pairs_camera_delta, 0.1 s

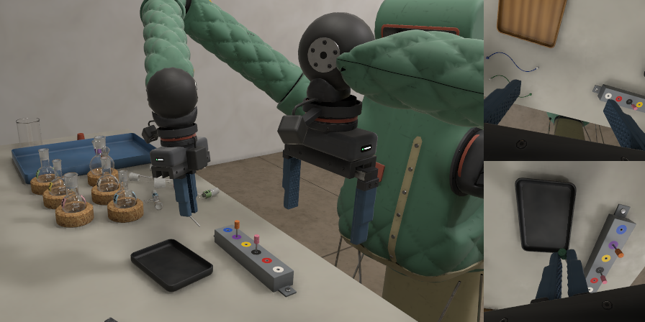R -97 85 830, 10 96 25, 49 -27 83, 9. L 105 70 596, -2 94 33, -60 -28 75, 110. Camera 474, 2 -94 -33

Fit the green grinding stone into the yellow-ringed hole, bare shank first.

R: position x=+20 y=-10 z=+0 rotation rx=+4.1 ry=-7.5 rz=+4.8 grip=-8 | L: position x=+0 y=+0 z=+0 rotation rx=-0.1 ry=+0.0 rz=+0.0
